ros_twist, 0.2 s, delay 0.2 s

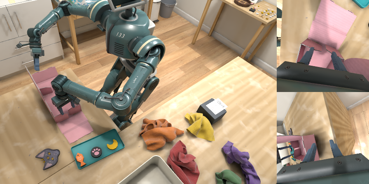R 504 -264 91, 36 53 -77, -2 -82 -57, 45. L 486 104 80, 1 -1 -100, 99 15 1, 59. Base. Camera 639 759 985, -46 -45 -76, -78 62 10

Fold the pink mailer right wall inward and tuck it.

right_twist: {linear: {x: 0.004, y: 0.083, z: -0.010}, angular: {x: 0.00, y: 0.00, z: 0.00}}
right_gripper: {position: 0.045}
left_twist: {linear: {x: 0.000, y: 0.000, z: 0.000}, angular: {x: 0.00, y: 0.00, z: 0.00}}
left_gripper: {position: 0.059}
cmd_vel: {linear: {x: 0.000, y: 0.000}, angular: {z: 0.00}}
